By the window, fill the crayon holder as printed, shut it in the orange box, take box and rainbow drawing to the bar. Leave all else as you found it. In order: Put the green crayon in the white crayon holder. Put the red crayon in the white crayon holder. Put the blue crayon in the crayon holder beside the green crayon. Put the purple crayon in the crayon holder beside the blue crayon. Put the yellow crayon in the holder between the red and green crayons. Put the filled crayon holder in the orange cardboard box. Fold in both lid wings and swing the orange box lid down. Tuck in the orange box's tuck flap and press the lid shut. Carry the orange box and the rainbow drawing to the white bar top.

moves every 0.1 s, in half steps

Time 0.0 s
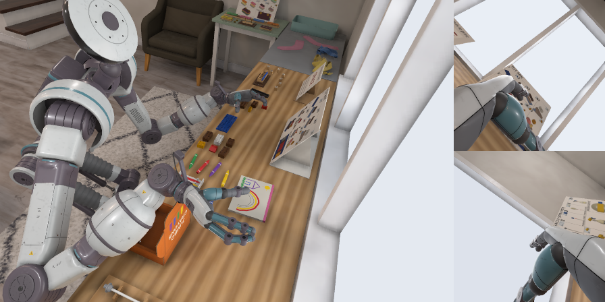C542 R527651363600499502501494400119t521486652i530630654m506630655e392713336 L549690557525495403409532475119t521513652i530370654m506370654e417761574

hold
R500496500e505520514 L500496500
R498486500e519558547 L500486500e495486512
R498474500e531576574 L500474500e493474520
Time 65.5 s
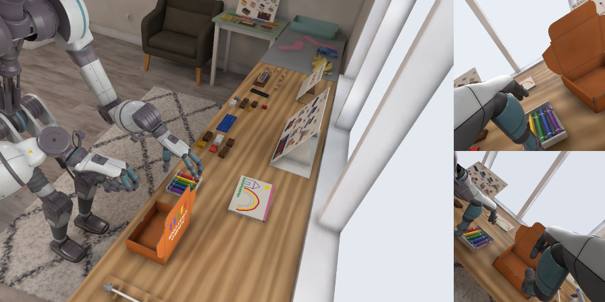C542 R436690402530595490594469486014t524534634i526583636m509554593e306656336 L476710452519597487408522532119t522514652i530371654m506370654e379714551

Rt500472520i500532520m497523546
Rt502460516i502537513m497560556
Rt500465508i505529504m498570542
Rt497479500m500546517
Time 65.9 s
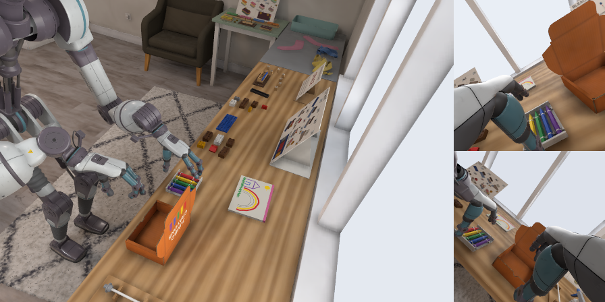C542 R436690402530595490594469486082t525501654i526618655m505590648e306656336 L476710452519597487408522532119t522514652i530371654m506370654e379714551

Rt496491498i503508498m500523501
Rm500511499
hold
Ri500504499
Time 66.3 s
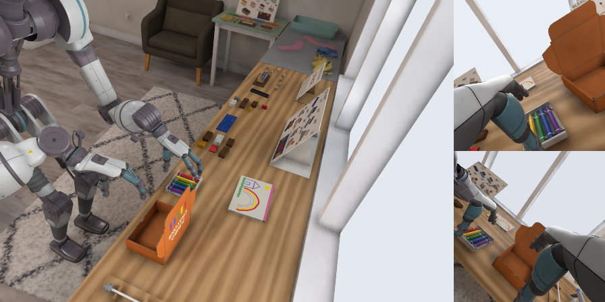C542 R436689402530595490594469486119t522487652i530625655m506629654e306656336 L476710452519597487408522532119t522514652i530371654m506370654e379714551

hold
hold
hold
hold
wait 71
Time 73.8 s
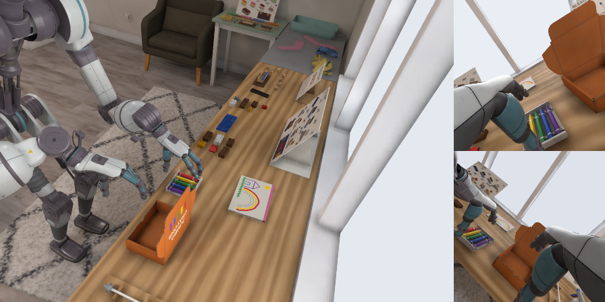C542 R436690402530595490594469486119t521487652i530628654m506630654e306656336 L476710452519597487408522532119t522514652i530371654m506370654e379714551

L510518495509500513500e554482505
L521534491518500527500e587474493
L527544492520500529500e576476477
L518550493515500523500
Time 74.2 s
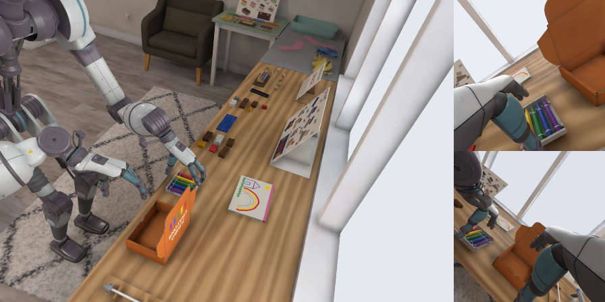C542 R436690402530595490594469486119t521487652i530628654m506630654e306656336 L479716451505600497406506533119t522514652i530370654m506370654e391710549

L508544497509500513500
L500536500t500496501i500502500m500503500
L498522500t500493501i500505501m500506500
Li500506500
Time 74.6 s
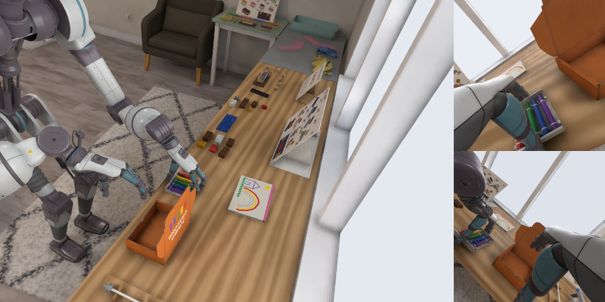C542 R436689402530595490594469486119t521487652i530628654m506630654e306656336 L480724451500600501406499533115t522510652i529377656m506374654e392710547

Lt500494501i500497499m500506500
Lt500500501m500506501
Lm500506500
Lt500500501i500503501m500501501
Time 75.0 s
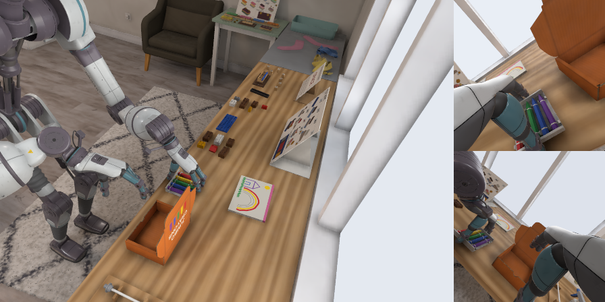C542 R436690402530595490594469486119t521487652i530628654m506630654e306656336 L480724451500600501406499533113t522510653i530372654m506379654e392710547

Lt500494502i500507502m500501500
Lt500488503i500509502m500501500
Li500508502m500504500
Li500506501m500505500
hold
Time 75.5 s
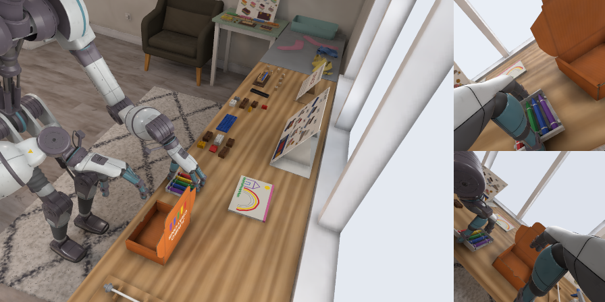C542 R436689402530595490594469486119t521487652i530628654m506630654e306656336 L480724451500600501406499533108t522507654i530378656m506379655e392710547

hold
hold
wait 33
R500494476496490502500t500507501i500497501m500497500 L500488500
R497488452492478505500t500510501i500493500m500494500 L502472500500502500500
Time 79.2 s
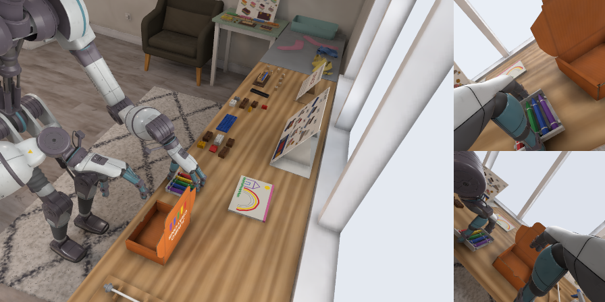C542 R436690402530595490594469487119t522487652i530628654m506630654e305654335 L480724451499600501406499533108t522507654i530379656m506379654e392710547

R494484430488470507500t500513501i500490500m500490500 L502452498500514500500t499492502
R495484424486466507500t500512500i500490499m500489500 L500440498500530500500
R495482420486464507500t500511500i500491500m500489500 L498430494498544500500
R495480418485464509500t500511500i500490500m500489500 L495430486498552500500
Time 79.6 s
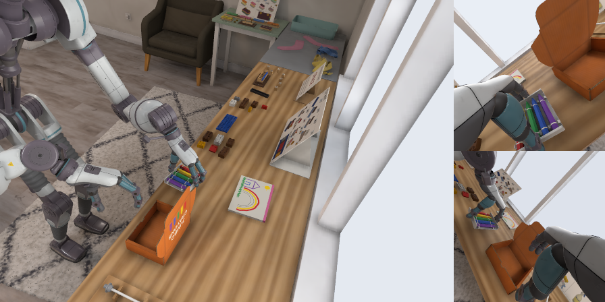C542 R435686387528595487596473511095t522502653i530616654m506619654e297634327 L480714451500600501411500546108t521507654i530379656m506379654e399707550

R495480416487464509500t500511500i500489500m500489500 L490446469500558500500
R495480416487464509500t500511500i500489500m500489500 L483468455500562502500
R495480414488464507500t500511500i500489500m500489500 L477488444500562502500
R495480414486464507500t500510500i500489500m500489500 L478494440498562502500
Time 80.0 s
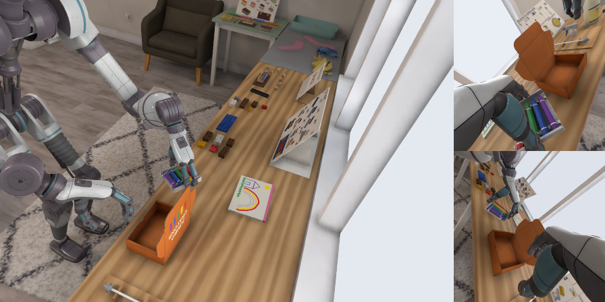C542 R434682370526595484591482538069t522515653i529603654m506605654e291619325 L477704444501600501438500579108t521507654i530379656m506379654e411701551

R495480416486464507500t500509500i500489500m500489500 L476498436498562502500
R495480420485464509500t500508500i500489500m500489500 L476498434498560502500
R495480418485464509500t500508500i500495500m500489500 L476502430500560502500
R495482422488466507500t500502500i500495500m500495500 L479500427500560502500
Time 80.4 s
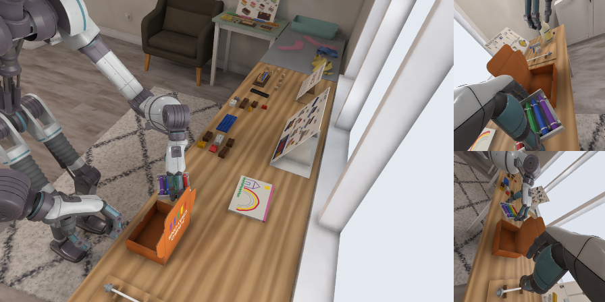C542 R433676351526595480577493564042t522527653i529589654m506590654e290614324 L471704429501600501483499598108t521507654i530379656m506379654e420695545

R496484436490472505500t500502500m500496500 L479500421498556502500
R497488454492478505500i500499500m500499500 L479502417498548502500
R500494476494488504500t500505499i500497499m500498499 L483504417498538502500e544460437
R501498492t500502500i500499500m500499500 L489502419500530502500e544456441
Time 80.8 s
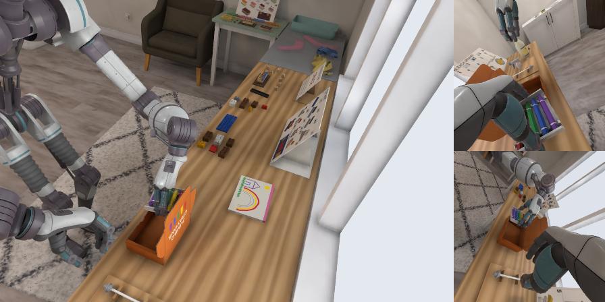C542 R432674341526594479566499576038t522529653i529587654m506587654e292614324 L468705414500600501515499599108t521507654i530379656m506379654e429688531

Rt500502500i500499500 L495502424500524500500e530462436
Rt500499501i500501501 L493502425498520500500
Rt500499500 L492502435498516500500
R498500500 L495502450498512500500
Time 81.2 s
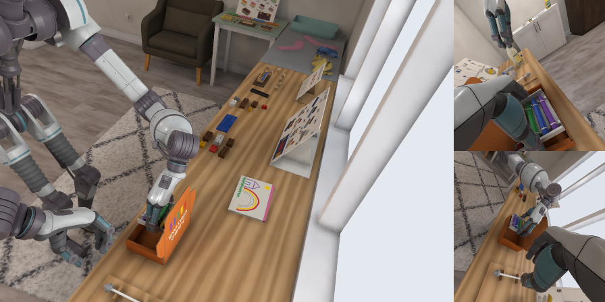C542 R432674340526594478565499576035t522530653i529586655m506586654e292614324 L466706396500600501533499594108t521507654i530379656m506379654e433681517

L498500472
Lt501492502m500505501
L500498502500500500500
hold
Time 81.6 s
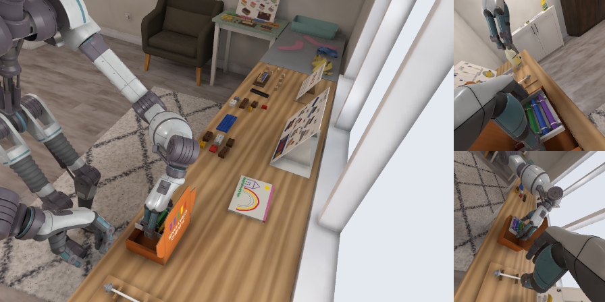C542 R432674340526594478565499576036t522530653i529586655m506586654e292614324 L466706393500600500536500593108t522507654i530379656m506379655e434680514

hold
hold
hold
L504520498
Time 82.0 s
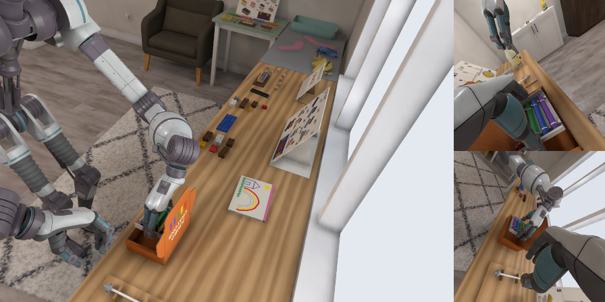C542 R432674340526594478565499576036t522530653i529586655m506586654e292614324 L465706393500600501536500593108t522507654i530379656m506379655e434680514

L506542496
L504556496
L500554498
L500552500
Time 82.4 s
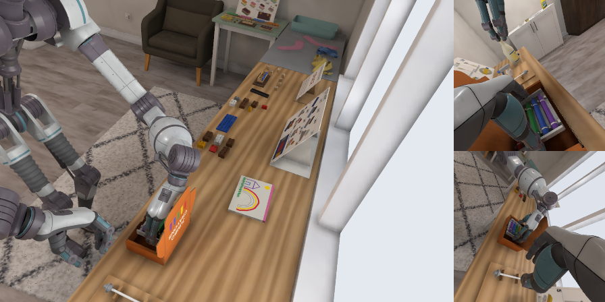C542 R432674340526594478565499576036t522530653i529586655m506586654e292614324 L466716392500600501536499593108t522507654i530379656m506379655e431682514

L498546500
L500532500
L500522500t499493501i500503500m500503500
Lt500498500i500501500m500501500
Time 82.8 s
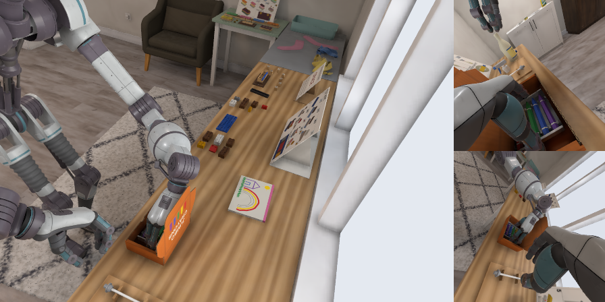C542 R432674340526594478565499576036t522530653i529586655m506586654e292614324 L466723392500600500536500593108t522507654i530379656m506379655e429684514

L500506502t500501500i500499500m500499500
hold
Lt500501500i500499500m500499500
hold
hold
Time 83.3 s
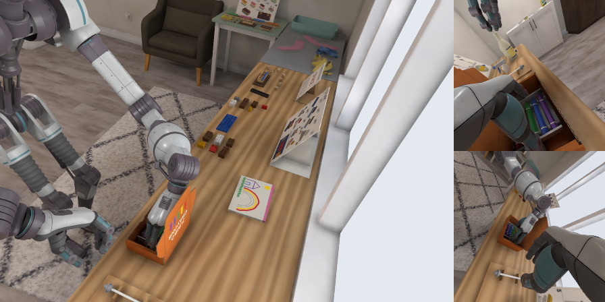C542 R432674340526594478565499576036t522530653i529586655m506586654e292614324 L466724392500600500536500593112t522509653i530377655m506378655e429684514

L500500500
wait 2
L500486500
L500470500t499499500i500499500
L500454500t499495500m500504500
L498448500t499492500m500508500
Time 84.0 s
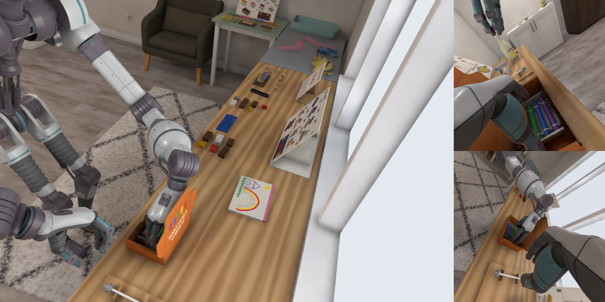C542 R432674340526594478565499576036t522530653i529586655m506586654e292614324 L466719392500600501536500593110t521507653i530376655m506378655e430683514

L498450502t500490500i500499500m500511500
L498456504500502500500t500490500m500511500
L500460506498506500500t500490500i500499500m500511500
L504460506498508498500t500490500i500498500m500511500
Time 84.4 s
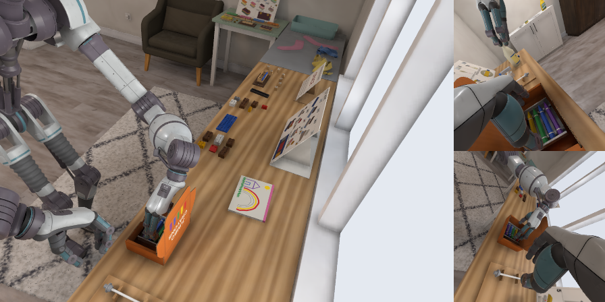C542 R432674340526594478565499576036t522530653i529586655m506586654e292614324 L466709393500600500538500593092t521495654i530374655m506392655e433681514

L507462510498510498500t500490500m500511500
L509464515498514498500t500491500m500511500
L513466519496518496500t500491500m500511500
L515468521496520496500t500492500i500499500m500511500
